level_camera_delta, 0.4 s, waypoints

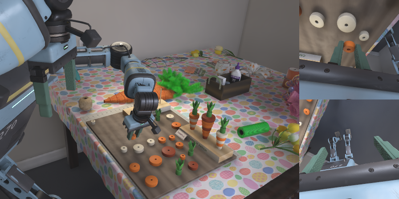R -174 249 479, 0 100 0, -12 0 -99, 110. L -37 621 876, -22 93 30, -82 -1 -57, 27. Base. Camera 704, 2 46 89, 100 -5 0

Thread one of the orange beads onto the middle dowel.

R500500500 L528461587500500500490 B500500500
